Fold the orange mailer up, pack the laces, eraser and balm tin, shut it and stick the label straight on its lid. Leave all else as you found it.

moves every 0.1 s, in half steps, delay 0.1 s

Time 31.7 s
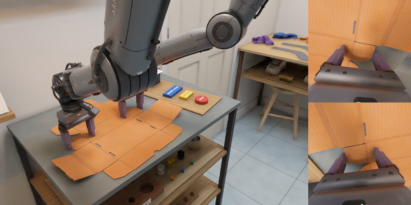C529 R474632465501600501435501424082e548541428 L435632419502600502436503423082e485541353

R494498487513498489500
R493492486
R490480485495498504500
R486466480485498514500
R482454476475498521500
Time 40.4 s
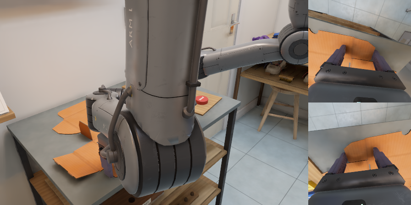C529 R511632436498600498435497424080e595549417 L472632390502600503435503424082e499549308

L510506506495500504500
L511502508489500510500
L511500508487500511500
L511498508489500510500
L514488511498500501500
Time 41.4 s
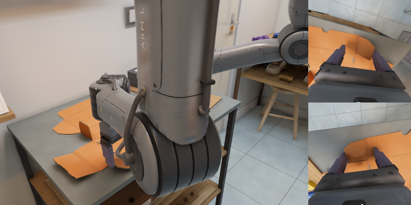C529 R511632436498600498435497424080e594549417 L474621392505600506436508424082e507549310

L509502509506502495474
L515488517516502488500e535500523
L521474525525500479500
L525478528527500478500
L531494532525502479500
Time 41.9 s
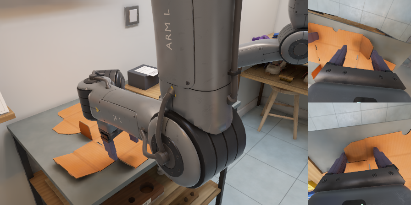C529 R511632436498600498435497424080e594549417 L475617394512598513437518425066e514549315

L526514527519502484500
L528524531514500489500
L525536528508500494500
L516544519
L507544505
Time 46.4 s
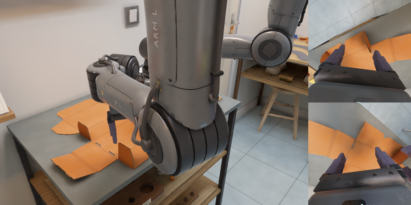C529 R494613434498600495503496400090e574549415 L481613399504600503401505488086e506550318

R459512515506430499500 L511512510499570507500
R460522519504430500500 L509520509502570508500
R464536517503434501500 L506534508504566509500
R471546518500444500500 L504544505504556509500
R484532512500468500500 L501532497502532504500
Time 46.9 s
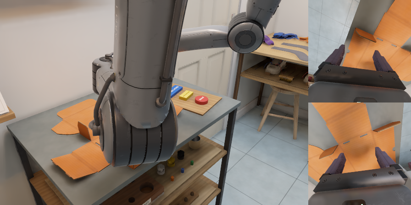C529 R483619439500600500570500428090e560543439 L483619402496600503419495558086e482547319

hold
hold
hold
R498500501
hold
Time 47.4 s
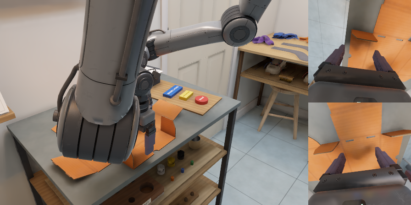C529 R481622440500600500576500435090e560542440 L484621401496600504424494565086e480547319

hold
L501500502
hold
hold
hold
R497536493 L497534495500502500500
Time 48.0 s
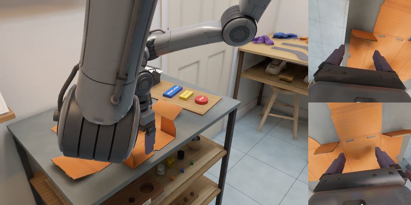C529 R481622440500600500576500434090e560542440 L484621402496600504424494565086e481547319

R497566490 L495566489
R499554494 L490554489498502501500
R502530499 L495528498
R504516498 L495512507
R509520496 L489510510
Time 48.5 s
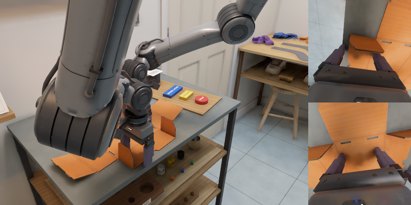C529 R481632439500600500576500434090e558541442 L483631400497600503425496566087e475545320

R508522494 L485508514
L483508515
L486508509
hold
L492502502501498502500
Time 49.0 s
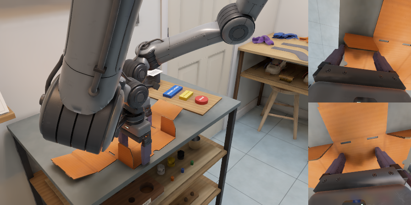C529 R481632439500600500576500434090e558541441 L481632402498600502425497566087e475545322

L490498503500498500500
L491492504497498499500
L491484504496498497500
L492474506e503500510
R508522494500498500500 L489466510
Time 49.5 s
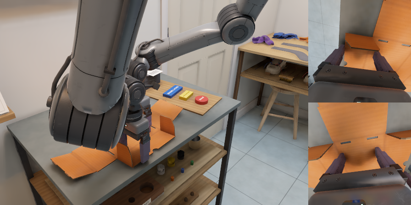C529 R481632439500600500575500434090e558541441 L481630402500600499425501566087e476546324

L486464511
L486466513
L485470510
L486476509
L509502491502500504500
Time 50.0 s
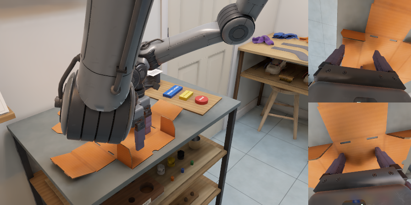C529 R481632439500600500575500434090e558541441 L477621406500600500425500566086e478546327

L533530471504500505500
L535552466504500505500
L523558478
L502538495501500502500
L488510508503500501500
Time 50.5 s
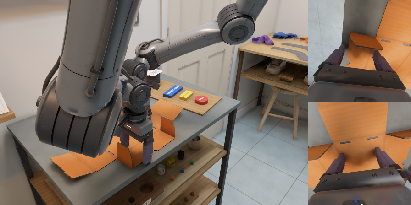C529 R481632439500600500575500434090e558541441 L482631401496600503425495566086e474545321

L486484511503500501500
L486470509502500504500
L486460511506500508500
L484460512509500509500
L478464515511500513500
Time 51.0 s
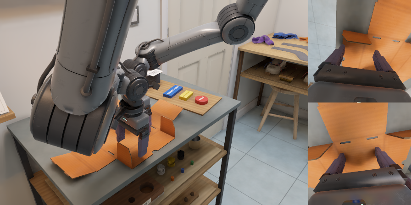C529 R481632439500600500575500434090e558541441 L478624405492599507425489565086e473544321

L476466518512500516500
L475468521516500519500
L473474522518500518500
L474488519513500514500
L477502518506500508500
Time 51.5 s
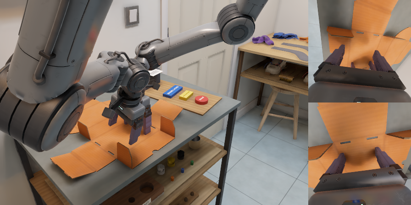C529 R481632439500600500575500434090e558541441 L471616411477595520428469562086e462539318

L486518511
L495530503498500496500
L499540498490500489500
L499544498485500483500
L501546497481500478500
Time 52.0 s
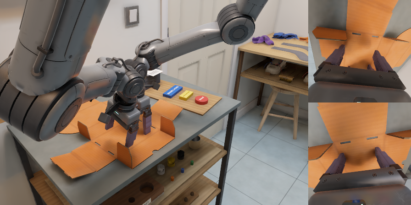C529 R481632439500600500575500434090e558541441 L468624414481597516427475564086e463540324

L504544494480500476493
L506536495480500476500
R509520496 L504528494482500480500
R507518497 L505526491488500488500
R507516497 L502526495496500495500
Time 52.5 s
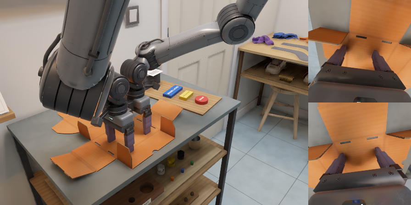C529 R481632439500600500575500434090e558541441 L469631413501600499425501566077e470541337

R505516497 L503528492
hold
hold
L506500488501502502509
L508474485505502506500
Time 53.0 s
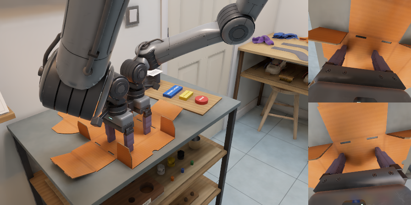C529 R481632439500600500575500434090e558541441 L469631413500600500425500566078e469541337

R507518497 L521466474505502506500
R509522496 L536474465
R510524493 L554492452501502502500
R512526492 L554502450
L538516464
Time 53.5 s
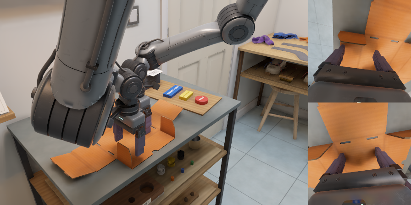C529 R481632439500600500575500434090e558541441 L480626403496600504426494567086e472544322

L518530482
L505530493
L500522496
L495512503
L490508507
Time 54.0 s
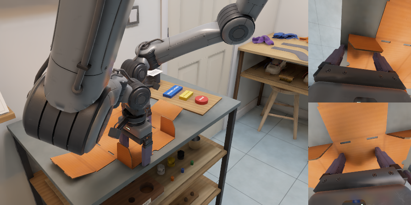C529 R481632439500600500575500434090e558541441 L482631401496600504426495567087e471544321

L486506511501498502500
L480506514
hold
L491504504
L489500505501498502500
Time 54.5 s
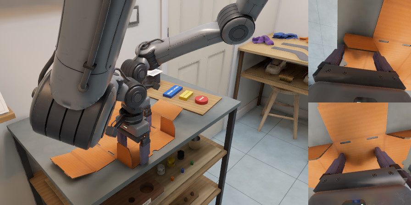C529 R481632439500600500575500434090e558541441 L480632402498600502426497567088e472544324

L489496505500498500500
L487490506497498499500
L490482507497500499500
L490472507500500500500
L488470508
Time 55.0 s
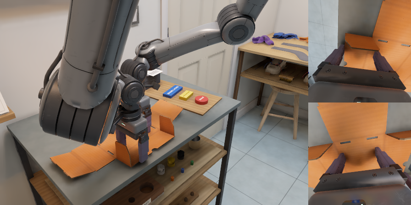C529 R481632439500600500575500433090e558541441 L480629403500600499426501567088e473544326

L490480507
L492490506
hold
hold
L487482511
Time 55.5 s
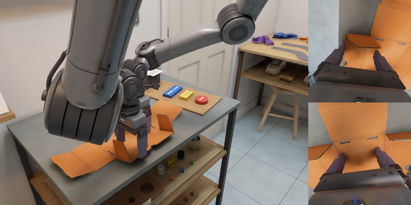C529 R481632439500600500575500433090e558541441 L479626403501600499426501567088e474545326

L481468516503500501500
R514528491 L476466520e493496519
L486478509501502502500
L510502489502500504500
L532530469504500505500
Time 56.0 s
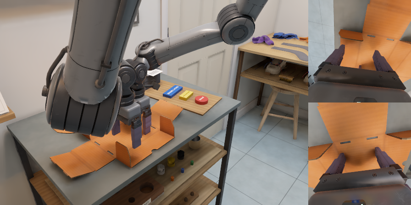C529 R481632439500600500574500433090e558541441 L475620407499600501426499568086e474544329

R512524492 L535554466504500505500
R510522493 L522558476504500505500
L504536494
L489510505
L487484511501500502500
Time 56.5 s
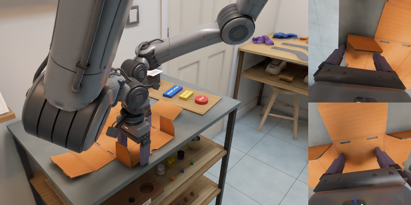C529 R481632439500600500574500433090e558541441 L480631402496600504426494567086e470544322

L487468511502500504500
L481460516507500505500
L475458521510498511500
L471458527514498515500
L470460530517500516500
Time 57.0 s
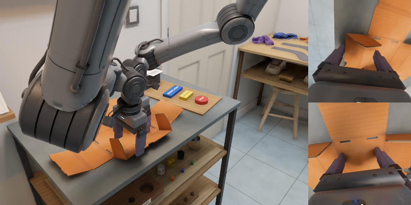C529 R480632439500600500575500434090e557541441 L476623405490599508427488567088e470543321

R513522494 L468464531520498519500
L467472529520498519500
L468486526514498515500
L471498523510498511500
L482514513
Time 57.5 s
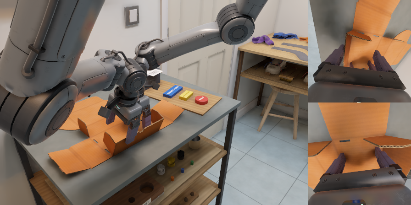C529 R480632439500600500575500434089e558541441 L469616412476595522430468564087e459538320

L491530504499500498500
L495540504491500491500
L496544502484498485500
L500546500482498480500
L503546496480500476493
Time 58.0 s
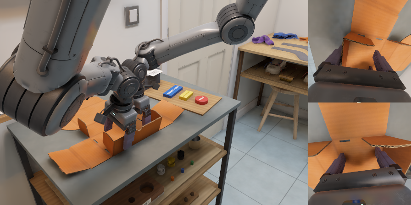C529 R480632439500600500575500434089e558541441 L467625414484598514428478566087e461539325

L503538496480500476500
L505528496482500480500
R511518495 L505522496487500486500
R509516496 L507522492491498491500
L512524488492500493500
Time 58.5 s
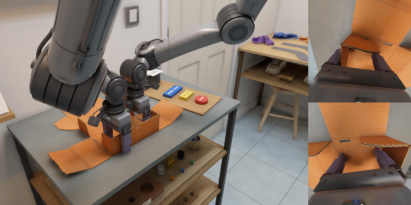C529 R480632439500600500575500434089e558541441 L467631414499600501426499568080e467540338

hold
hold
hold
hold
R492494515505506506489
R472474538510514511500
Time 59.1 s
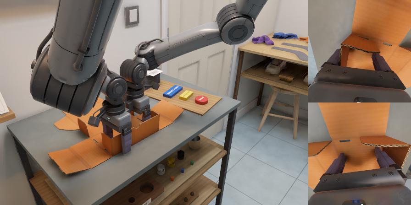C529 R480632439500600500575500434089e558541441 L467631414499600501426498567080e467540338

R447474565514512515500
R437488577517504516500
R451498573515500513500
R472500562511500510500
R509502556505500506500
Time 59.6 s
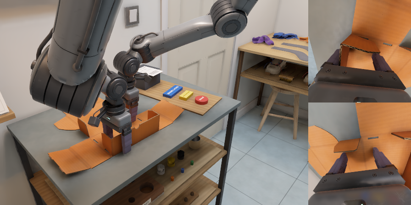C529 R467627455488599512569517429078e553537448 L467631414499600501426498567080e467540338

R539502548
R542502522
R526502494503500501500
R515496486511500510500
R512490488521500521500
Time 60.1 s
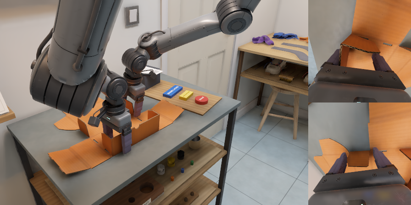C529 R472627464485598516568522430079e560537453 L467631414499600501426498567080e467540338

R515490486525500524500
R517490481522500523500
R524488475
R529486473498498496500
R526486472485498483500
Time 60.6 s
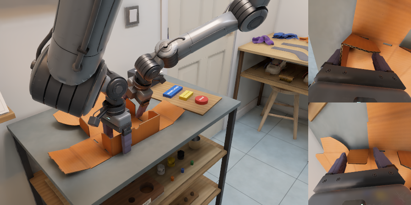C529 R475623461468589533561546436079e573536459 L467631414499600501426498568080e467540338

R528488471474500475500
R529488473471500472500
R533492475470500470500
R534494473470500470500
R533496471470498470500e432510442
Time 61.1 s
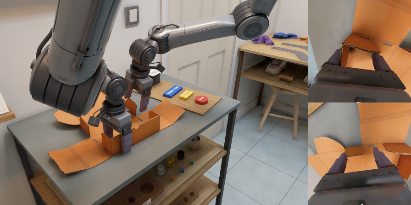C529 R479616457485598515567521429080e571541449 L467631414499600501427498568079e467540338

R534500468476498474500
R535504467481498478500e454506451
R537512467e480510450
R535520467e506514457
R535528467498500496500e532516474
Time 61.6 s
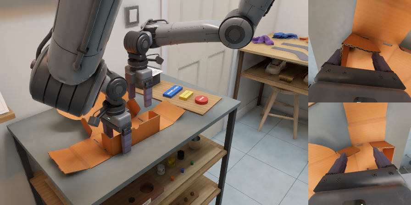C529 R484612452500600499570499428079e560544435 L467631414499600501427498568079e467540338

R534534468502500499500
R525538473
R512540479495500494500
R511538486
hold
